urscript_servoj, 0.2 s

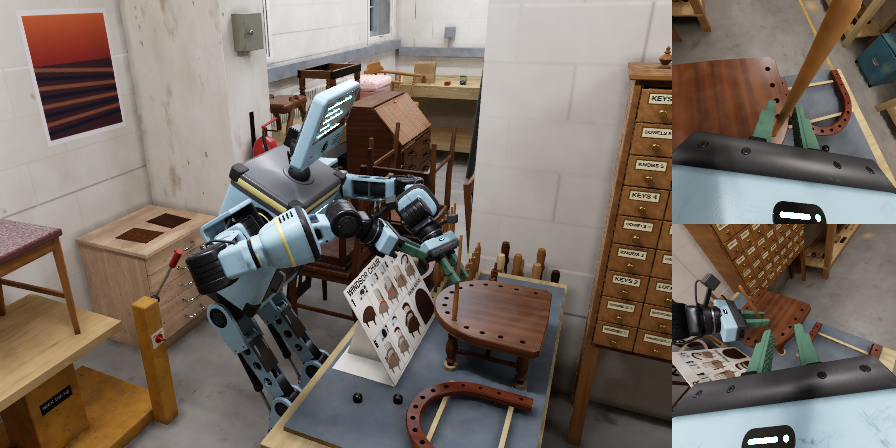R joints 149 69 -100 105 -71 47 -2, 578 -280 1205, 67 55 -50, 63 -77 -1, 30. L joints 119 2 -82 76 -128 66 55, 650 -121 1070, 69 -33 -64, -43 -90 0, 24. Torso joints 407. Base. Camera 890 -1379 1755, -40 83 -39, 91 42 -2
servoj([2.5954, 1.1997, -1.7394, 1.8356, -1.2449, 0.8140, -0.0278]) # right
rq_move(186) # right
servoj([2.0835, 0.0303, -1.4392, 1.3271, -2.2425, 1.1509, 0.9553]) # left
rq_move(199) # left
set_torso([0.407])
set_base([0.000, 0.000, 0.0000])

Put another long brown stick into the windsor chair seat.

servoj([2.5962, 1.1996, -1.7394, 1.8367, -1.2459, 0.8142, -0.0263]) # right
servoj([2.0918, 0.0542, -1.4327, 1.3826, -2.2416, 1.1779, 0.9771]) # left
set_base([0.000, 0.000, 0.0001])
